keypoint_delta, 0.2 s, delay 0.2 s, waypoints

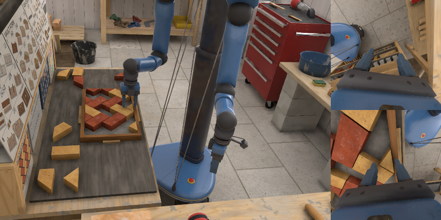R -102 894 1408, 0 100 0, 98 0 20, 49. L 298 880 975, 0 100 0, -37 0 -93, 66. Base. Camera 971, 5 54 84, 100 -10 0

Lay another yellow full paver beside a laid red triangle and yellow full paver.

R468490537479500496516501504 L499500500 B500500500
